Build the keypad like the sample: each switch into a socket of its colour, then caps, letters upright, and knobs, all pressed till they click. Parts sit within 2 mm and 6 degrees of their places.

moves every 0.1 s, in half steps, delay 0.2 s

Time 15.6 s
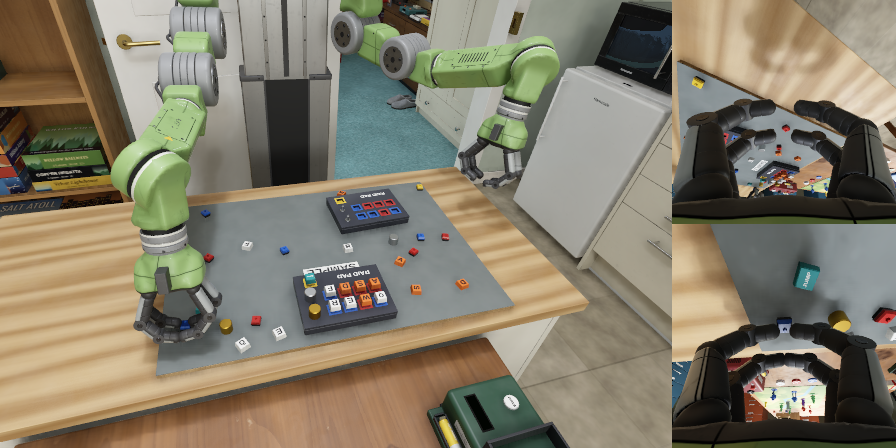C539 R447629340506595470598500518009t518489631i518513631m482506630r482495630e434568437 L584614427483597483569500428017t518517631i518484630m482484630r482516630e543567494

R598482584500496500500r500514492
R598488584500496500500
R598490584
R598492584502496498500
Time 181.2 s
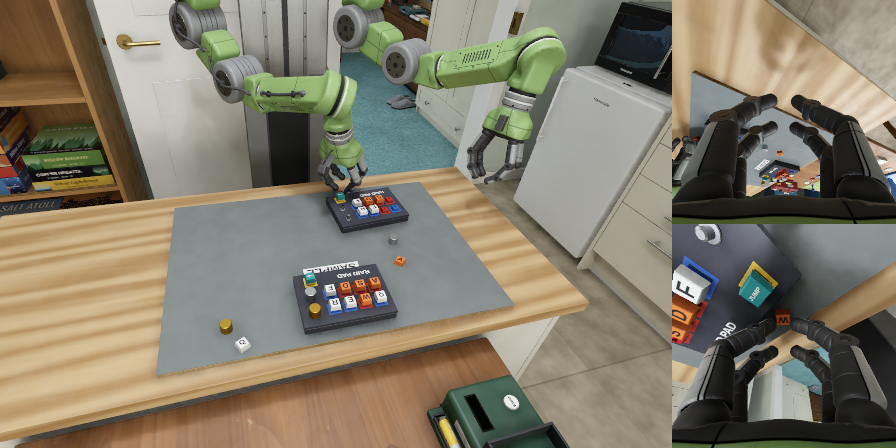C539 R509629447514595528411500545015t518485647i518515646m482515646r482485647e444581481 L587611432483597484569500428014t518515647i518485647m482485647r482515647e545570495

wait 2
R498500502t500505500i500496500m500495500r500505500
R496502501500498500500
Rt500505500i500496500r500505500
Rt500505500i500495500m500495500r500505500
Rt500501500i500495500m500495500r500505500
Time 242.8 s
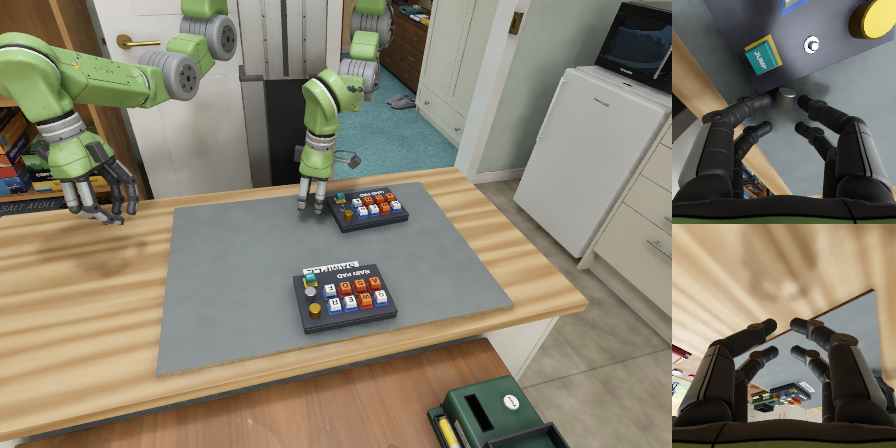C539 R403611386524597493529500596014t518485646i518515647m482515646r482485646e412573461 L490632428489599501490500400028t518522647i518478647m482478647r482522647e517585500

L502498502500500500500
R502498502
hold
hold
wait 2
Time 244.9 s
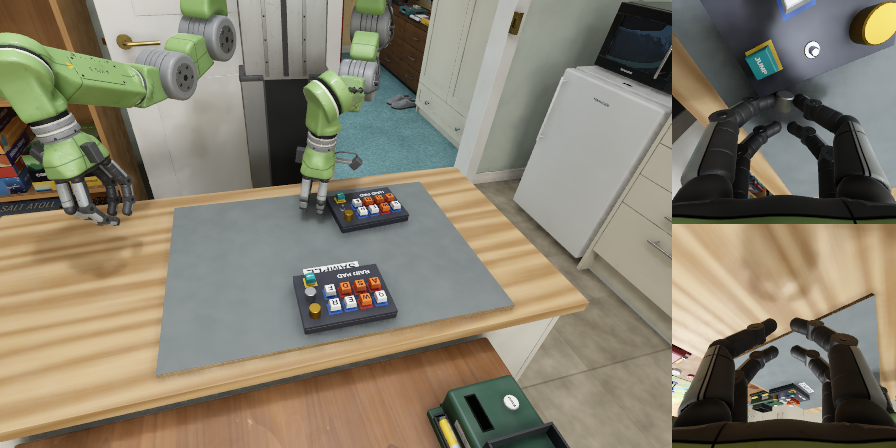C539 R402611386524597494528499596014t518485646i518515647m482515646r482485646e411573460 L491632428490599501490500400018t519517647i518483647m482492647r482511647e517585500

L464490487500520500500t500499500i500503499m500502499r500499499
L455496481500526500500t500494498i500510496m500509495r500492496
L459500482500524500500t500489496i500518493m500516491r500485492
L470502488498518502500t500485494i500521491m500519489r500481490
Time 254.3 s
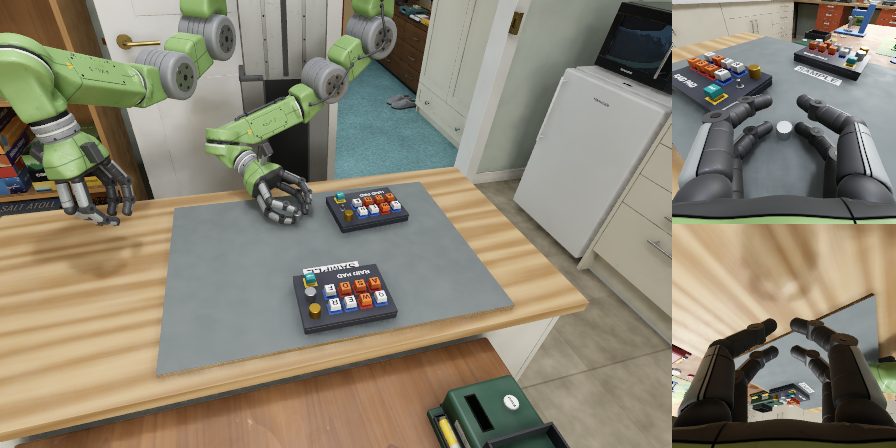C539 R402611386524597494528499596014t518485646i518515647m482515646r482485646e411573460 L483629418574531441437500422028t518522646i518478646m482478646r482522646e496585499

L502480502
L500464502501494504500
L496472499509472516500
L493486495515450527500
L489492492517438536500
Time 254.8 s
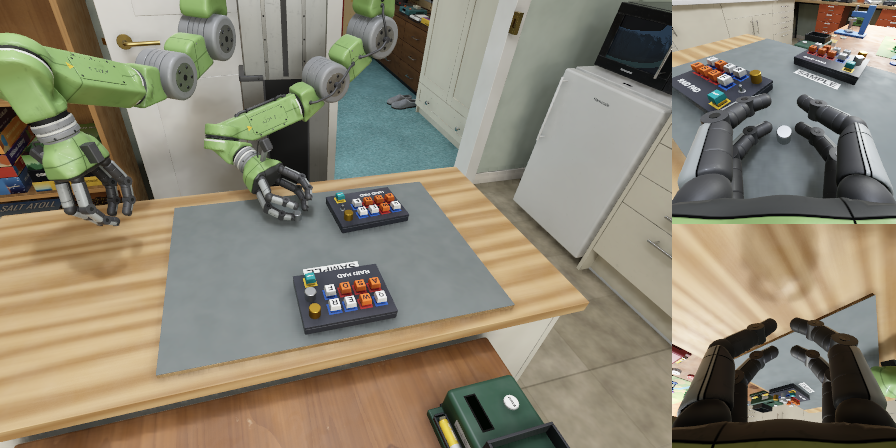C539 R402611386524597493528500596014t518485646i518515647m482515646r482485646e411573460 L483625419577536448444499417028t518522646i518478646m482478646r482522646e494582497

L490494490516434542500
L494494491510432545500
L498494491503430545500
Re498502498 L500494492497430546500e515452434
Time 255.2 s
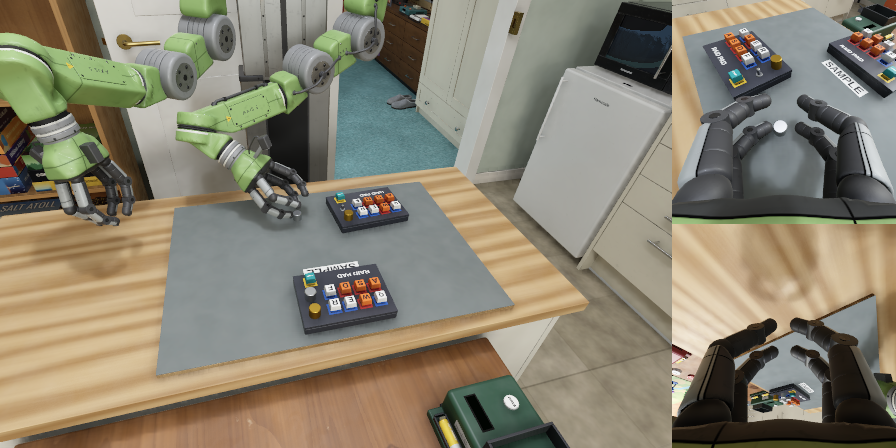C539 R402611386524597494528499596014t518485646i518515647m482515646r482485646e411573460 L481624417579560486483500401028t518522646i518478646m482478646r482522646e484570478

L504492491493430546500e532464451
L506494491485432544500
L507496493480432541500
L509496496476432538500
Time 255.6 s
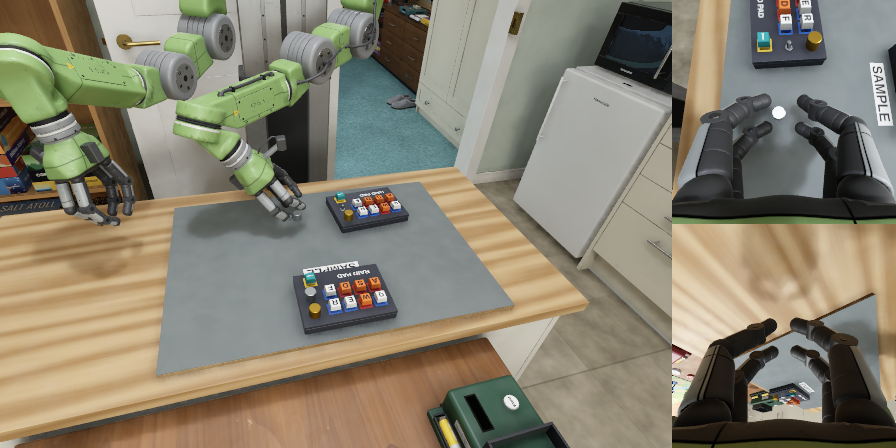C539 R402611386524597494528499596014t518485646i518515647m482515646r482485646e411573460 L480624416553583519535500406028t518522646i518478646m482478646r482522646e491564468

L511498496471432535500
L512498500468430530500
L512500502464430526500
L511500504461434521500
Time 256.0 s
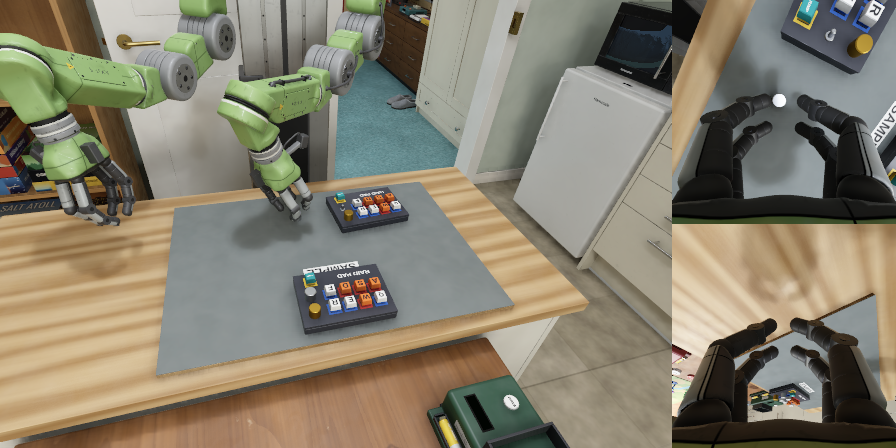C539 R402611386524597494528499596014t518485646i518515647m482515646r482485646e411573460 L480624414517597519577499436028t518522646i518478646m482478646r482522646e503576474

L509500506460438515500
L507500505464442509500
L507500505466446506500
L505502505471454502500
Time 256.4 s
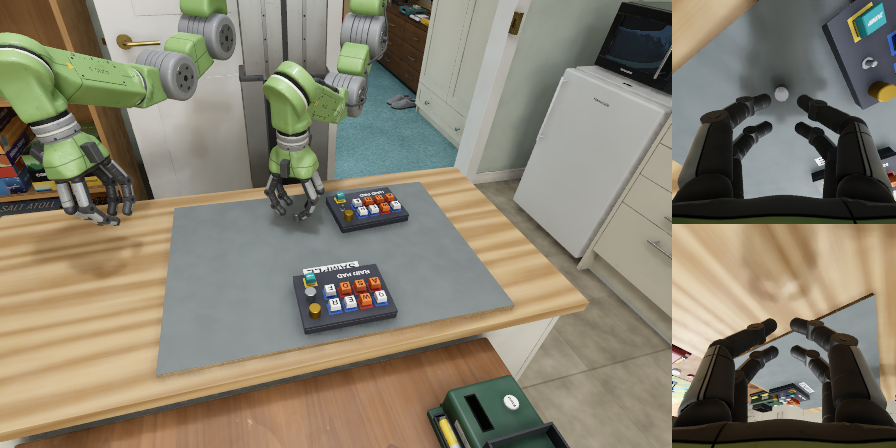C539 R402611386524597494528499596014t518485646i518515647m482515646r482485646e411573460 L482625414499600494598500480028t518522646i518478646m482478646r482522646e509593486

L503504507476464499500
L503504507480472498500
L503504505486478499500
L503508505492486498500
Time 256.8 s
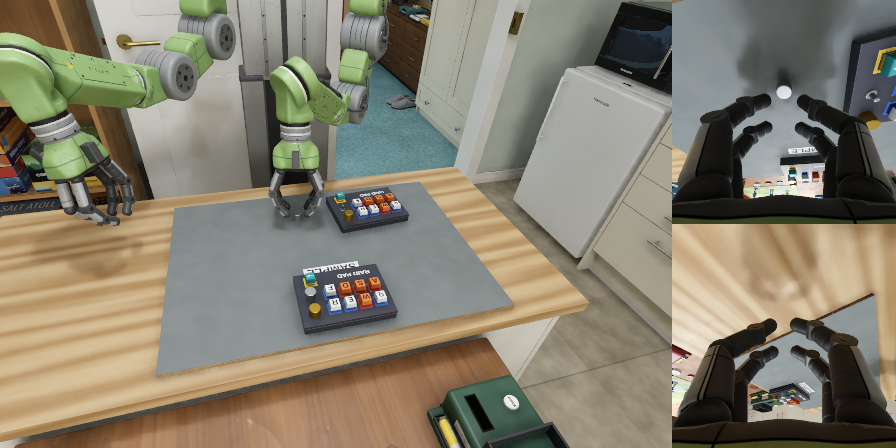C539 R402611386524597494528499596014t518485646i518515647m482515646r482485646e411573460 L483626415503597474599500511028t518522646i518478646m482478646r482522646e511598495

L502508502
L502506502
hold
hold
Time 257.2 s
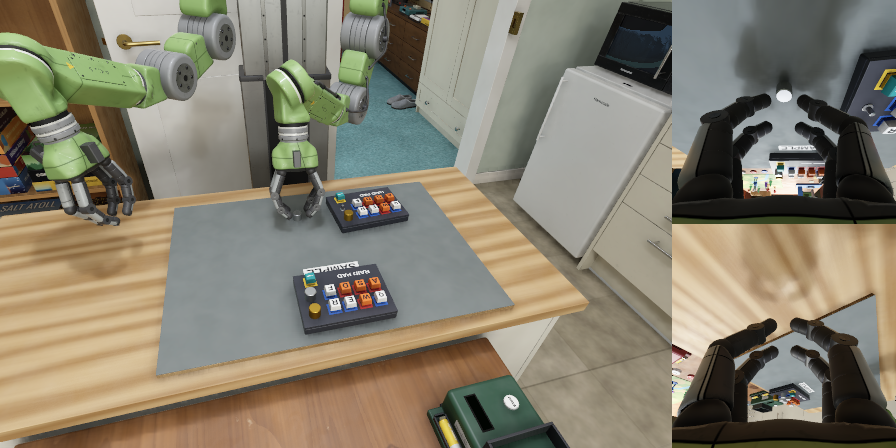C539 R402611386524597494528499596014t518485646i518515647m482515646r482485646e411573460 L483628415506595470598500519028t518522646i518478646m482478646r482522646e511599497

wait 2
Lt500496500i500503500m500504500r500496500
L502500502
Lt500496500i500503500m500504500r500496500
Lt500496500i500503500m500504500r500496500
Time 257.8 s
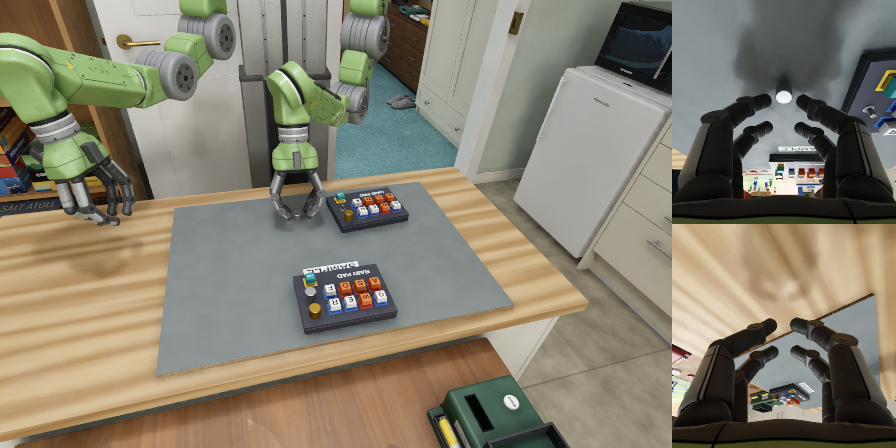C539 R402611386524597494528499596014t518485646i518515647m482515646r482485646e411573460 L483628415506595470598500519023t518519646i518480646m482481646r482519646e511599497

Lt500496500i500503500m500504500r500496500
Lt500496500i500503500m500504500r500496500
Lt500496500i500503500m500505500r500496500
Lt500496500i500503500m500505500r500496500
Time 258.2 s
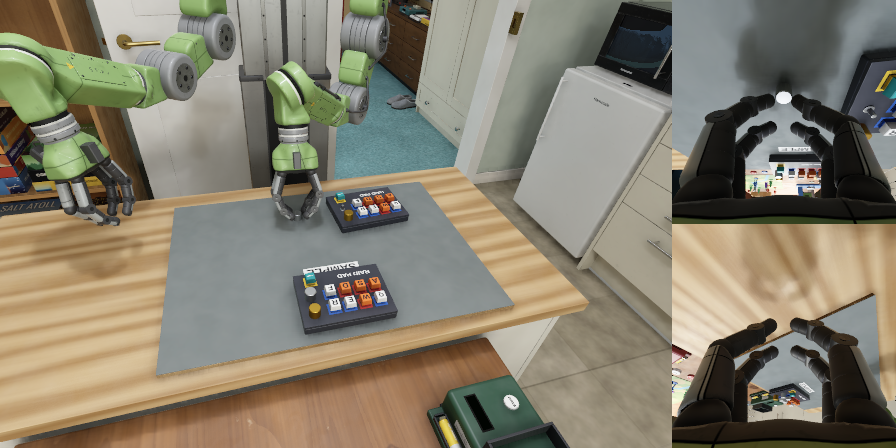C539 R402611386524597494528499596014t518485646i518515647m482515646r482485646e411573460 L483628415506595470598500519015t518514646i518483646m482485646r482515646e511599497

Lt500496500i500503500m500505500r500496500
Lt500496500i500503500m500505500r500496500
Lt500498500i500501500m500505500r500496500
Lt500501500i500499500m500505500r500495500
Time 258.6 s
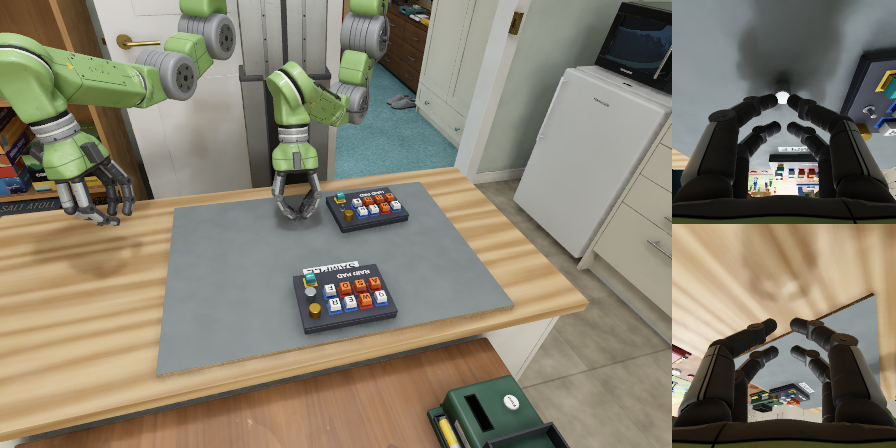C539 R402611386524597494528499596014t518485646i518515647m482515646r482485646e411573460 L483628415506595470598500519008t518510646i518485646m482491647r482511646e511599497

Lm500504500r500495500
L502498502t500499500i500501500m500501500r500499500
L502488502t500493497i500510497m500509495r500491495
L504476503t500487494i500518492m500518490r500483490
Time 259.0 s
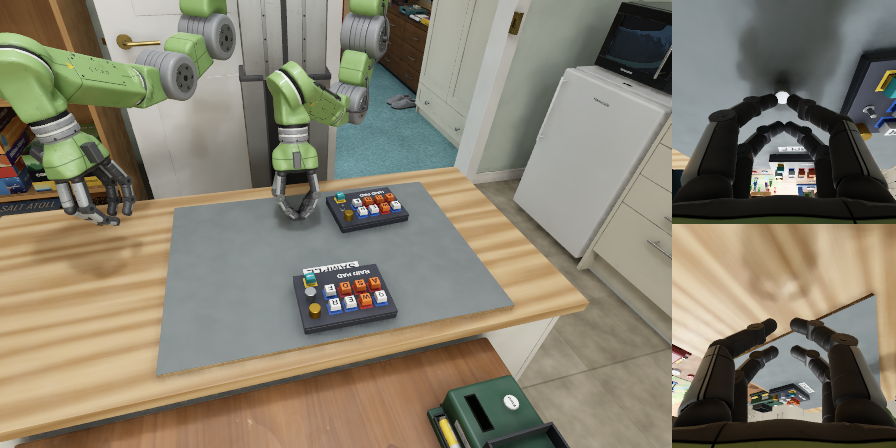C539 R402611386524597494528499596014t518485646i518515647m482515646r482485646e411573460 L483628415506595470598500519009t518510646i518485646m482494647r482507647e511599497

L524460505t500485493i500522490m500522487r500478488
L547450507t500503503i500497503m500501501r500499501
L569454509t500501503i500499503r500498501
L582462510t500500502i500500503
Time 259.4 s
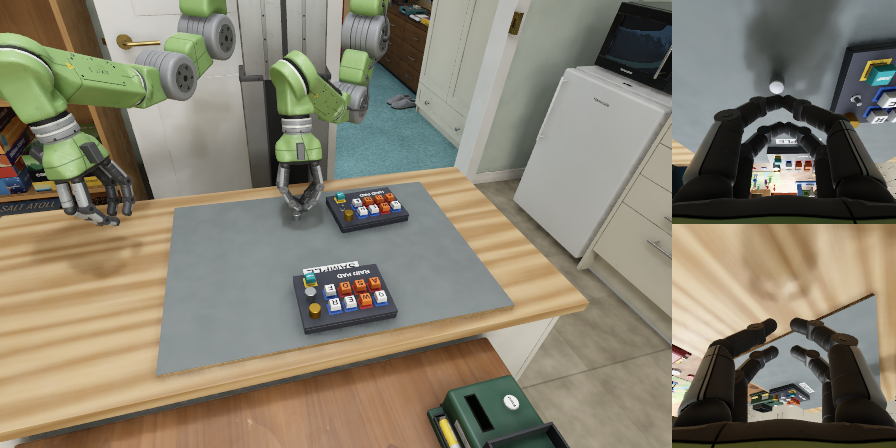C539 R402611386524597494528499596014t518485646i518515647m482515646r482485646e411573460 L488620416506595470598500519000t518504645i518492644m482495646r482506646e512598496

L578476509i500504500
L568486507i500505500
L540494504t500493497i500509496m500511495r500490495
Lt500494497i500506497m500509496r500491496
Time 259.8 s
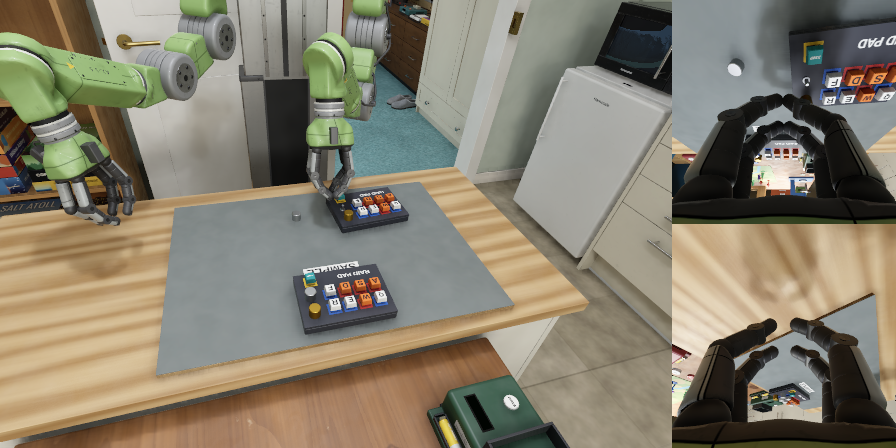C539 R402611386524597494528499596014t518485646i518515647m482515646r482485646e411573460 L504615417506595470598500519000t518506647i518492647m482493648r482507647e517597499

Lt500496498i500503498m500506497r500494498
L500498502500500500500i500504498m500506497r500493498
L502498502t500496498i500505498m500507497r500493497
Lm500506497
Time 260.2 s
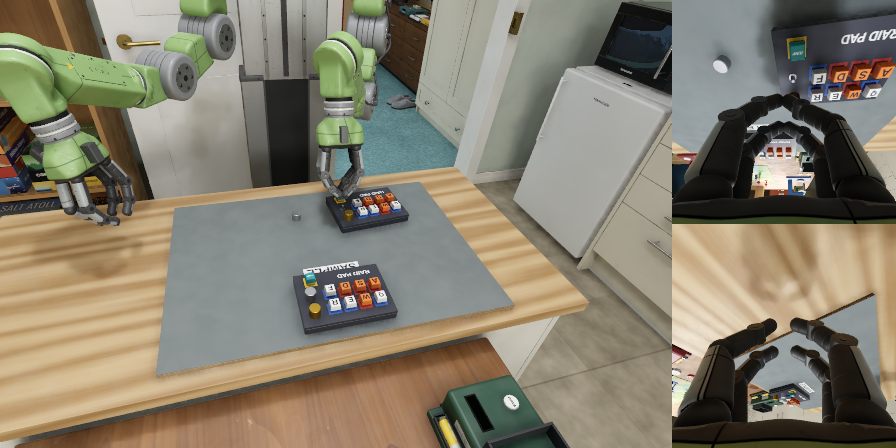C539 R402611386524597494528499596014t518485646i518515647m482515646r482485646e411573460 L505614417506595470598500519000t518504647i518492647m482494647r482506647e517597499

Lt500497498r500494497
L500498502
L489492502t500501499i500501498m500502498r500499498
L478486500t500507500i500495499m500494499r500506499
L452498497t500512500i500491500m500489499r500511499
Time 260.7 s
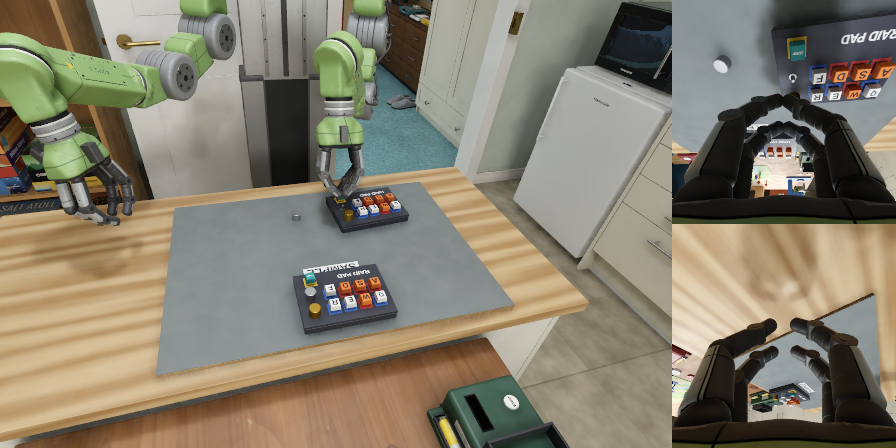C539 R402611386524597494528499596014t518485646i518515647m482515646r482485646e411573460 L505614417506595470598500519000t518505646i518492646m482494647r482506647e517597498

L432518495r500510500
L426530494m500493501r500507501
L434534495
L449538498
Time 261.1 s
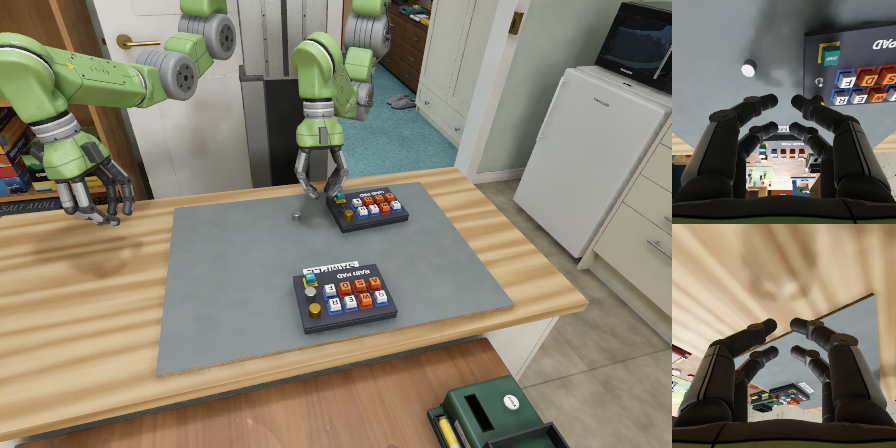C539 R402611386524597494528499596014t518485646i518515647m482515646r482485646e411573460 L492617416506595470598499519017t518517646i518484646m482484646r482516646e512597496

L465536499498500502500
L480532500m500501500r500499500
L491526502
L499518504
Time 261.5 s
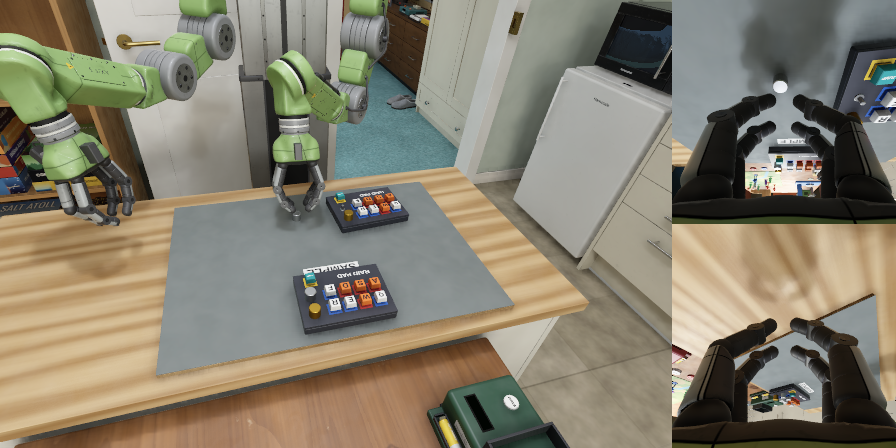C539 R402611386524597494528499596014t518485646i518515647m482515646r482485646e411573460 L483625415506595470598500519018t518517646i518483646m482483647r482517647e510599496

L502512502
L502504500500500500500
hold
hold
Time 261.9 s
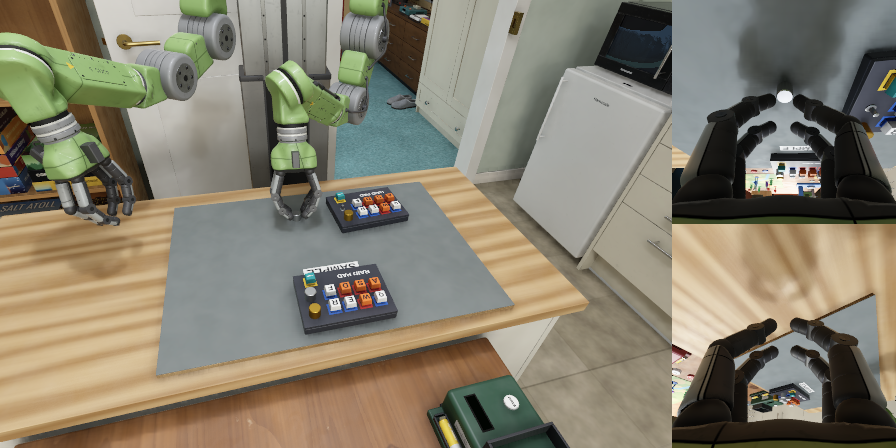C539 R402611386524597494528499596014t518485646i518515647m482515646r482485646e411573460 L483628415506595470598500519018t518517646i518483646m482484647r482516647e511599497

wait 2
L502500502t500496500i500505500m500506500r500495500
hold
Lt500496500i500505500m500506500r500495500
Lt500496501i500505500m500506500r500495500
Lt500496501i500505500m500506500r500495500
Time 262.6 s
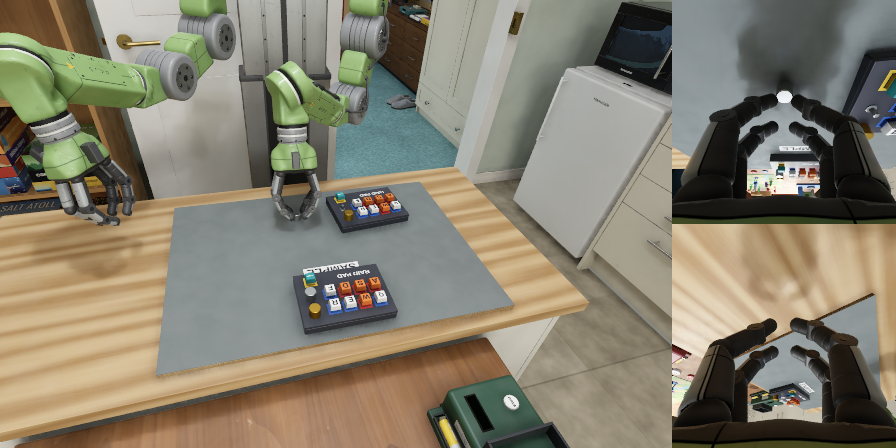C539 R402611386524597494528499596014t518485646i518515647m482515646r482485646e411573460 L483628415506595470598500519011t518514646i518487647m482488647r482512647e511599497

Lt500495500i500501500m500506500r500495500
Lt500493500r500495500
Lt500497499i500503499m500503499r500498499
Lt500492496i500513495m500512494r500489495
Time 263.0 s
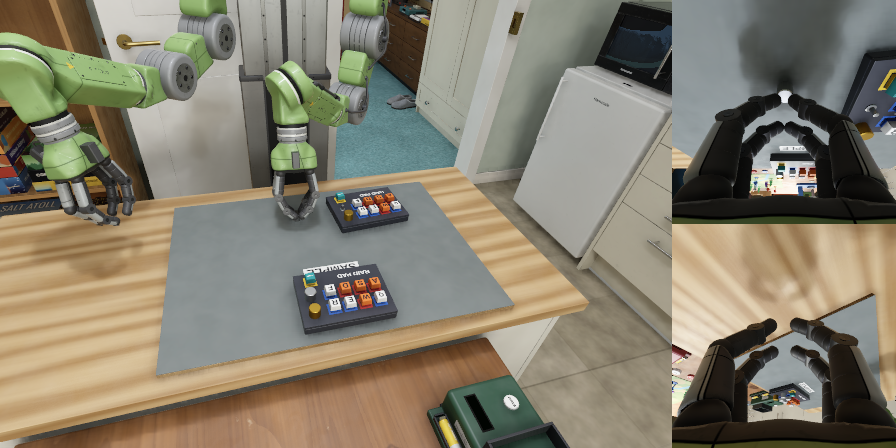C539 R402611386524597494528499596014t518485646i518515647m482515646r482485646e411573460 L483628415506595470598500519005t518510647i518489647m482494647r482508647e511599497

L500500502t500487493i500521490m500520489r500481490
L502490502t500483491i500526487m500524486r500476487
L506478503t500485492i500523489m500520489r500480489
L526460505t500490495i500516493m500513494r500487494
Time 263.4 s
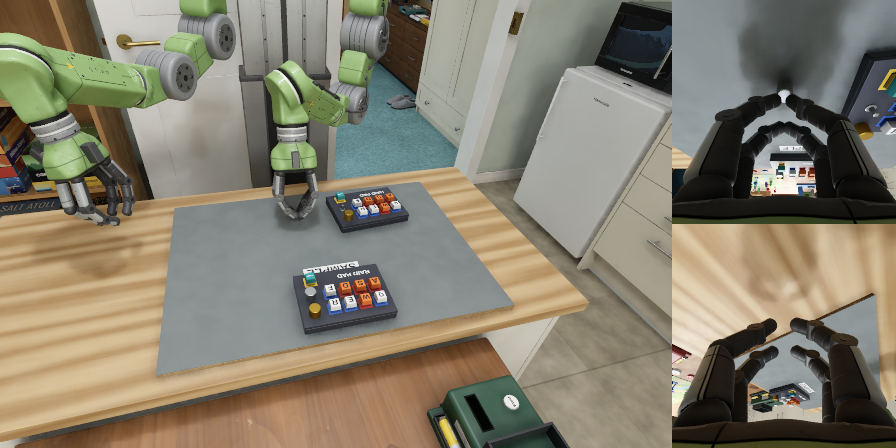C539 R402611386524597494528499596014t518485646i518515647m482515646r482485646e411573460 L483627415506595470598500519004t518509647i518489647m482496646r482506646e511599497

L549450508t500492496i500514494m500511495r500490495
L571452510t500491496i500515493m500512494r500489494
L584462510t500490495i500517492m500515492r500486493
L580474509t500488494i500520491m500517491r500483492
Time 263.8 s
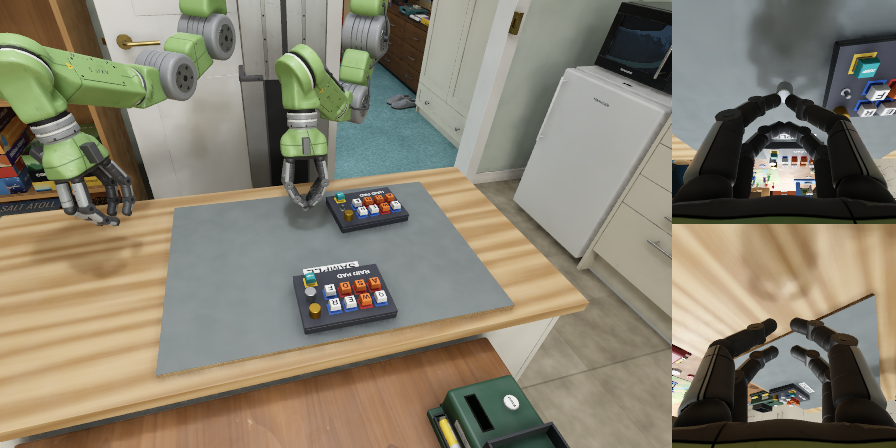C539 R402611386524597494528499596014t518485646i518515647m482515646r482485646e411573460 L492618416506595470598500519004t518508647i518489647m482495647r482506646e513598497

L568486509t501486493i500522489m500519490r500481490
L551498508t501488495i500520491m500516492r500484492
L536508505t500489495i500517492m500514493r500486493
L518510503t500492496i500514494m500511495r500489495
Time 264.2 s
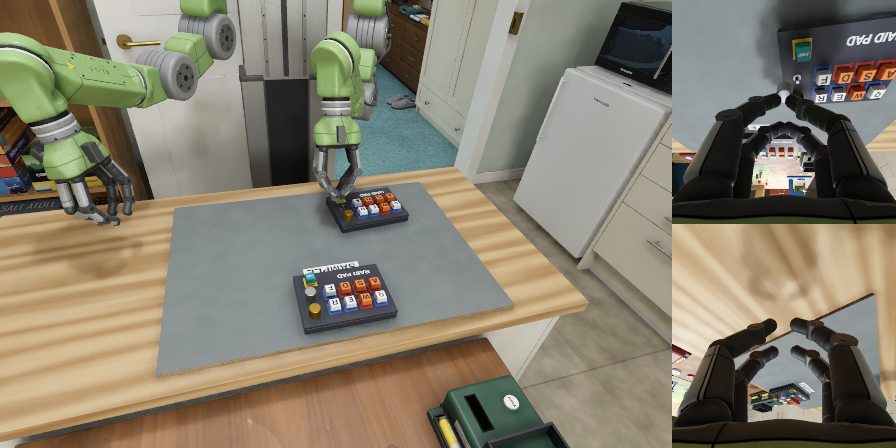C539 R402611386524597494528499596014t518485646i518515647m482515646r482485646e411573460 L506615417506595470598500519003t518508647i518489647m482496646r482506646e517598499

L506510503
L502506502
hold
hold
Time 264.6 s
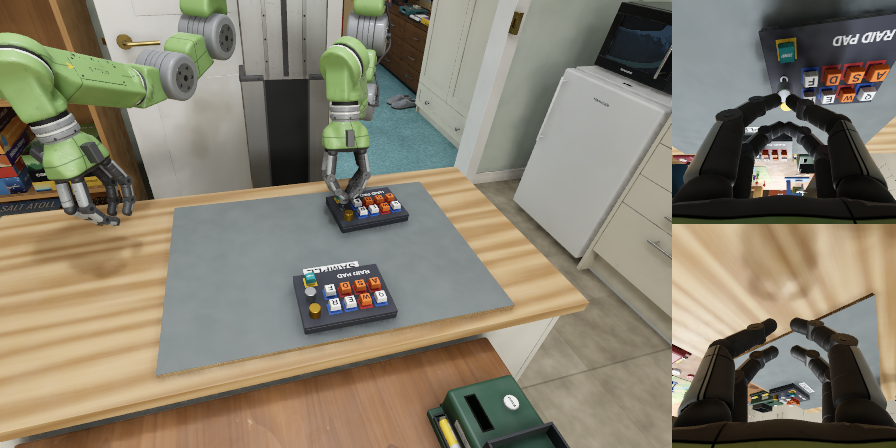C539 R402611386524597494528499596014t518485646i518515647m482515646r482485646e411573460 L509617418506595470598500519004t518509647i518489647m482495647r482506646e518599500

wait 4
L502504502499500506500
L502508502498500510500
L502508502
L502508502
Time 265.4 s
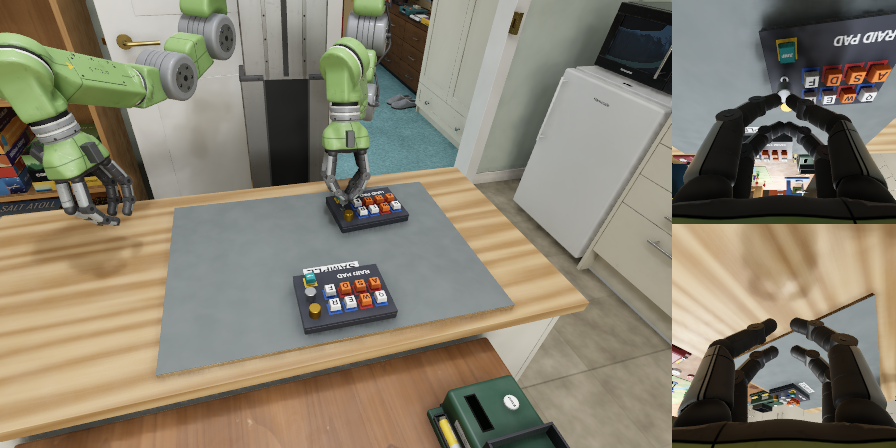C539 R402611386524597494528499596014t518485646i518515647m482515646r482485646e411573460 L508618418503595469598503519004t518509647i518489647m482495647r482506646e519599501

L502510502
L502510502
L502510502
L502510502
